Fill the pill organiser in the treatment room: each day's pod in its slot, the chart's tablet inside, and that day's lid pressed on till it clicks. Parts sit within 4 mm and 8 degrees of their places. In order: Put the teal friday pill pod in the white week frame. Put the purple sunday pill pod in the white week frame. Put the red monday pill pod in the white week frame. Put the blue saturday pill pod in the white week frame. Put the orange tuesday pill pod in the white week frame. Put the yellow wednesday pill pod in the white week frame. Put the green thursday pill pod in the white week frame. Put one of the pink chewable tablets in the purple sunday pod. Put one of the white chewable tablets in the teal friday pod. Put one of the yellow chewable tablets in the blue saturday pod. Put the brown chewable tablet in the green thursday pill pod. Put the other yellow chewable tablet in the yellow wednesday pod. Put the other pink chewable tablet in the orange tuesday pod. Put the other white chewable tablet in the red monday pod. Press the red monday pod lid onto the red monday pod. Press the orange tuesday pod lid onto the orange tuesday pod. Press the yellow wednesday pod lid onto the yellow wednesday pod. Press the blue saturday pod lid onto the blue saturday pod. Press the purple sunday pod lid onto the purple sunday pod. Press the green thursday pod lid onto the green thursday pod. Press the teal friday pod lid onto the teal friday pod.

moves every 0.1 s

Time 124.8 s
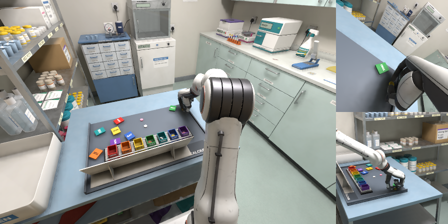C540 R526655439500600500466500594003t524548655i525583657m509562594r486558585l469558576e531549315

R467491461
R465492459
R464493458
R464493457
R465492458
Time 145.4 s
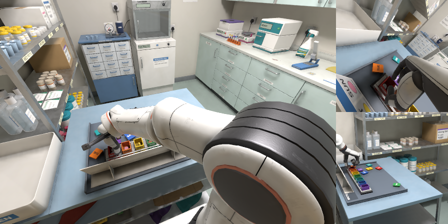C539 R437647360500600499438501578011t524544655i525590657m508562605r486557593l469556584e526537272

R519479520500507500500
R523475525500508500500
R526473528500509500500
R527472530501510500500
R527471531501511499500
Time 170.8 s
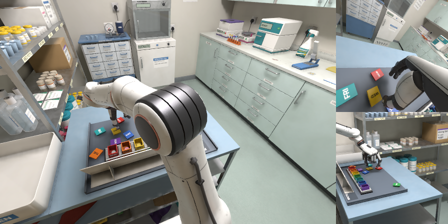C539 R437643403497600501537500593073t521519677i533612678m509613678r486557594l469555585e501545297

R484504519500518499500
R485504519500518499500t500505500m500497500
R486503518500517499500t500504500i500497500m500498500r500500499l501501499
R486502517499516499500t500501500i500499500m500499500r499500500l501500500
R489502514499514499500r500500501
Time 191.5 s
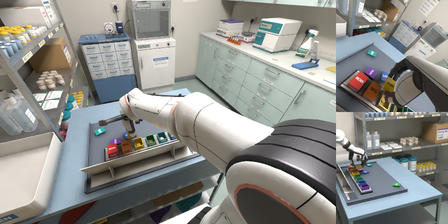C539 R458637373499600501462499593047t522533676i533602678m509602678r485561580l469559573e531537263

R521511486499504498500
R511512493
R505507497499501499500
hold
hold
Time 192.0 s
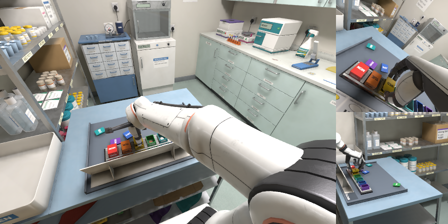C539 R465641368500600500466500594047t522533676i533602678m509602678r485561580l469559573e534538259

hold
R501506499500500499500t501519496i499490498m500491497
R501513499t502528493i499486497m500487495
R500513499501500499500t502530492i499485497m500486495
R501509499t502531492i499484497m499485496
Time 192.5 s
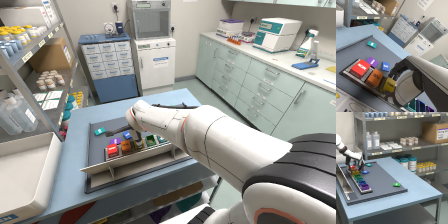C539 R465645368501600501466500594046t521534676i534601678m509601677r485561580l469559573e533537261

R501508499m499485496
R501511499
R501514499
R502516499m500486496
R502516499
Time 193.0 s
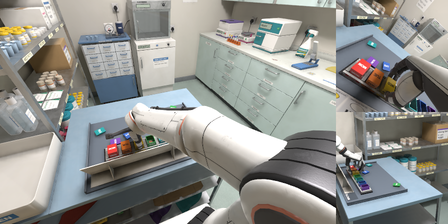C539 R464646369501600502466499594046t520533676i534600678m508600677r485561580l469559573e532537262

hold
hold
R502509499t503526493i498488497m500489497
R502505499t502518496i499492498m500492498
R502501499t501506499i500497499m500497499
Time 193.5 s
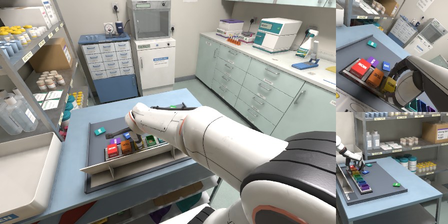C539 R464646368501600502466499594046t521533676i534600678m509601677r485561580l469559573e533537261

R502498499t500499500i501500500m499500500
R501498499i500501500m500501500
R501498500t500499500i500502500m500501500
Rt500499500i500502500m500502500
Rt500495500i500505500m500505500r500499502l500499502
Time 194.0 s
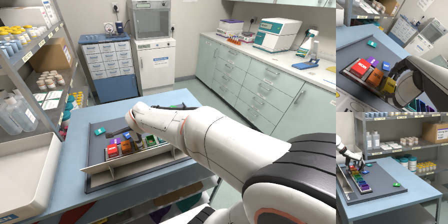C539 R465645368502600501466500594051t521530677i534602678m509603677r485561580l469559573e533537261

Rt500495500m500506500r500500505l500500504
Rm500504501r500498505l501497507
R500498500t501499500i499501500m500501501r501495506l502496506
R498490502r501497506l501498506
R496482505500498501500t501501500i500499500m500498500r500499508l501499506
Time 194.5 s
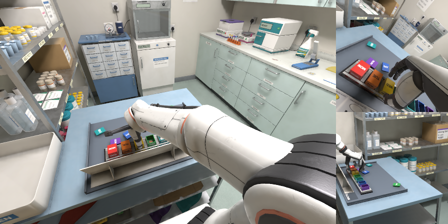C539 R464643369501600501466500594060t521526677i533607678m509608678r486556589l469556581e533537261

R490481512500493501500i500499500r500500503l501500503
R483484519499489500500r500500503l501500502
R477492525499486500500r500500502
R475499528500484501500
R476507527500484501500
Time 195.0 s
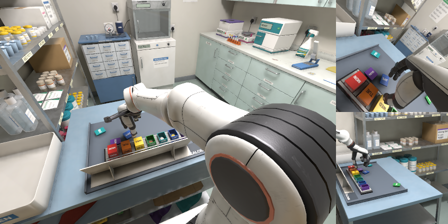C539 R453638381502600500444501583059t521526677i534606678m509606678r486557594l470556584e526537271

R478513524500486501500
R485518517500491502500
R492519509500495502500
R498511503
hold
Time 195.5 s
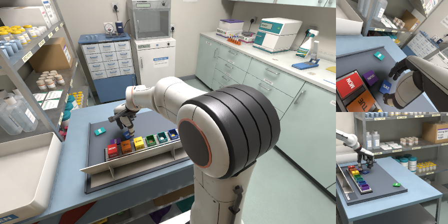C539 R447645387501600499434501575058t521526677i534606678m509606678r486557594l470556585e519538284

hold
R501500499
hold
hold
R501509499
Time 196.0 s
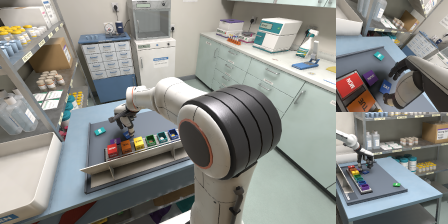C539 R447646387500600500434500575058t521526677i534606678m509606678r486557594l470556585e519538284

R501518499
R500519499
R501513499
R501507499
hold
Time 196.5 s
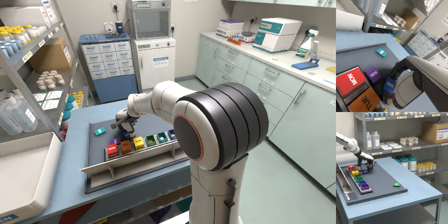C539 R447654387500600499434501575058t521526677i534606678m509606678r486557594l470556585e517539287

hold
Rt500503500i500498500m500497500
Rt500505500i500496500m500495500
Ri500496500
Rt500504500i500496500m500495500
R501499500t500504500i500496500m500495500
Rt500499500i500496500m501500500
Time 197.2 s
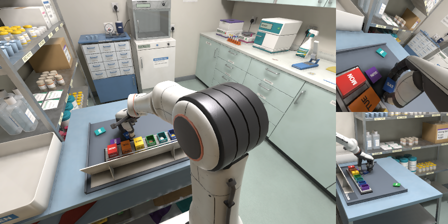C539 R447654387500600499434501575049t521530677i534601678m509600678r486557594l470556585e517539287

Rt500503499i500499500m500499499
Rt500509499i500499500m500497499r500501497l500500498
Rt501514497i499497499m499494498r500500496l501500496
Rt501513498i499495499r500500496
Rt501513498i499493499m500492498r500500496l501501496
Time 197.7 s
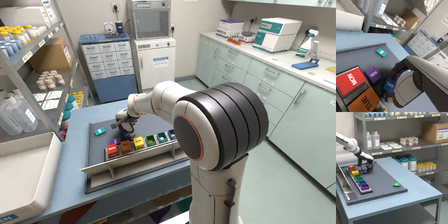C539 R447654387500600499434501575047t522532676i533601678m509600678r486557590l470556581e517539287

Rr500500496l501501496
Rr500500496
Rr499501496l500501497
Rr499501496l500500497
R501497499r499501496l500501497
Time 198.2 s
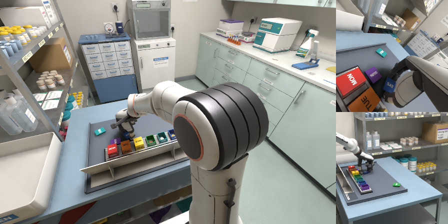C539 R447654387500600499434501575047t521531677i533600678m509600678r486557584l470557576e517539287

R503488499
R507477499500501500500r500502497l500501498
R520470499500504500500
R534470498500506500500l500501498
R544478497500507500500r499502499
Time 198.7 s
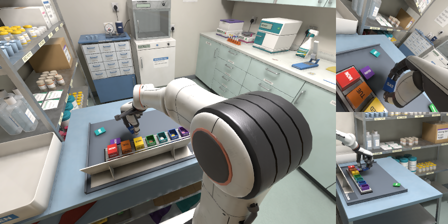C539 R455642387500600500438500579047t521531677i533600678m509600678r486559580l469559573e523537279

R550487498500508500500
R555495497499509499500
R555499497499509499500
R554502497499509499500
R554503498500509499500
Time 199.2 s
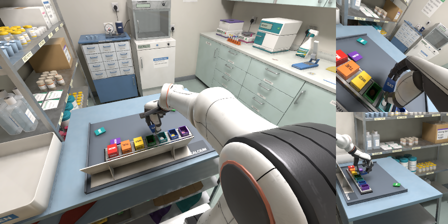C539 R486639385498600500453499588047t521531677i533600678m509600678r485560580l469559572e528537265

R553504498500508498500
R550504497499508498500
R541503498499507498500
R531503499500505499500
R517502499500503499500
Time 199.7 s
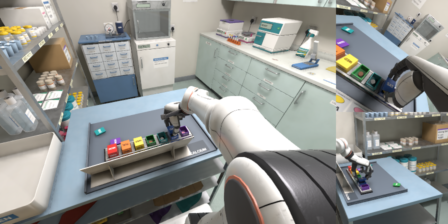C539 R507640384498600500464499593047t521531677i533600678m509600678r485560580l469559572e527537259

R506501499
hold
hold
R500507500499499499500t501516497i499493498
R499514500t501525494i499488497m499488496l501500501
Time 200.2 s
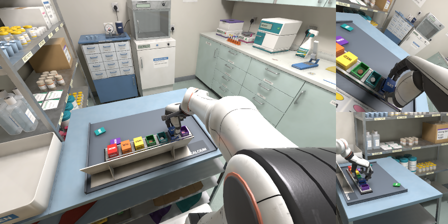C539 R508643384500600499464501593047t521531677i533600678m509599678r485560580l469559572e527537260

R499514500t502531492i499485496m499485495
R500509500t502532491m499484495
R501508499
R501511499r500501499
R501514499l500500499
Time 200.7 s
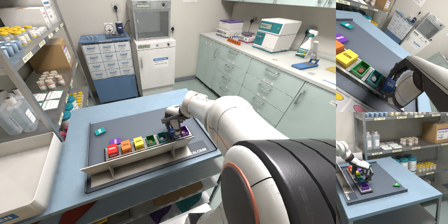C539 R508646385500600500464500593046t521532676i534599677m509599677r485561580l469559573e527537263

R500517499
R501516499
hold
hold
R501508498t503530493i498488498m500487497
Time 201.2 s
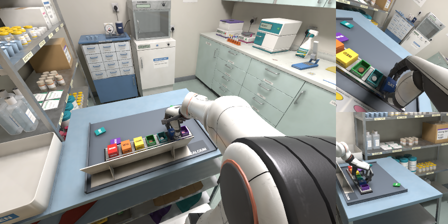C539 R508647385500600500464500593046t521531676i534598677m509598677r486561579l468559572e527537263

R501503498499499500500t502521496i499492499m500491498
R500499499t500507499i500497499m500497499
R500497499t500499500i500500499m500500499
R500497499t500499500i500501500m500501500
Rt500498500i500501500m500501500
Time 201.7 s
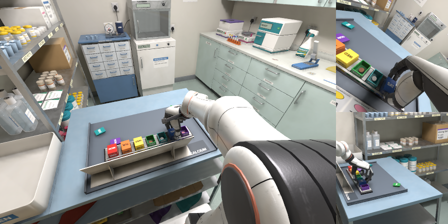C539 R508646384500600499464501593050t521529676i534600677m509600677r486561579l468559572e527537262

Rt500498500i500502500m500502500
R501499500t500496500i500504500m500505500r500499502l500499502
Ri500505500m500506500
Rt500498500i500504501r500497508l501497507
Ri500503501m500502501r500498505l501499504
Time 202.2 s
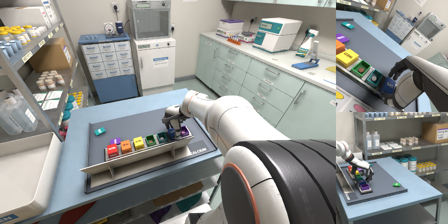C539 R508645384500600499464501593060t521525676i534606678m509606677r486559585l469557577e527537262

Rt500501500r500498509l502498508
Rm500501500r500499507
R499500500r500499506l501499506
Rr500500503
hold
Rr500500501
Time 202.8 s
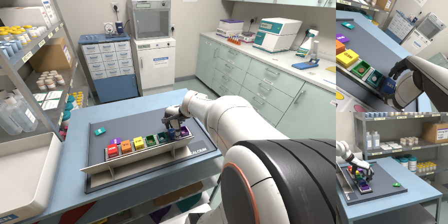C539 R508645384500600499464501593060t521526676i534607678m509607677r486557593l470555584e527537262

hold
R498495499500499500500
R495486498500497500500
R488483498500493500500t500498500i499502499m500501500
R480486498500488500500
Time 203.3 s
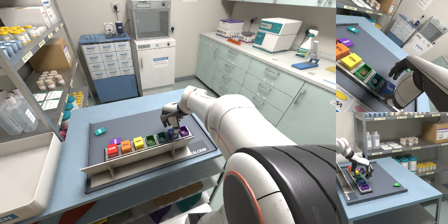C539 R504640383500600499456501590061t521525676i534608678m509608677r486557594l470556585e527537261

R474490497500485500500i500501500
R472495496500483501500
R471498496500482501500
R470500497499482501500
R469500497499482501500
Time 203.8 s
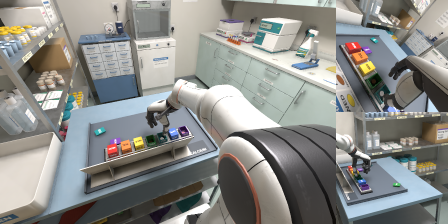C539 R490638382501600499432501574063t521524676i534608678m509608677r486557594l470556585e527537266

R469500496500482501500
R470500496500482501500
R470500496500482501500
R470500496500483501500
R471500496500483502500
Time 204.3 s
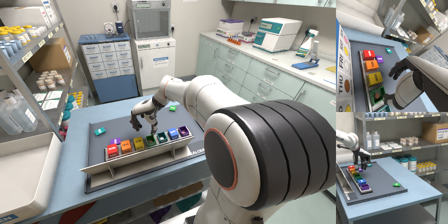C539 R471638380502600500410502544063t521524676i534608678m509608677r486557594l470556585e525537275

R470500496499482502500
R470500496499482501500
R470500496500482501500
R470500496500483501500
R471500496500483501500
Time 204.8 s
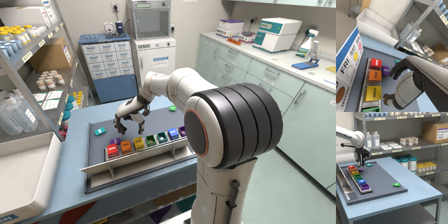C539 R454638378502600500401502511063t521524676i534608678m509608677r486557594l470556585e521539287

R471499496499483501500
R471500496499483501500
R471501496500483501500
R472503496500483501500
R474506496500484501500
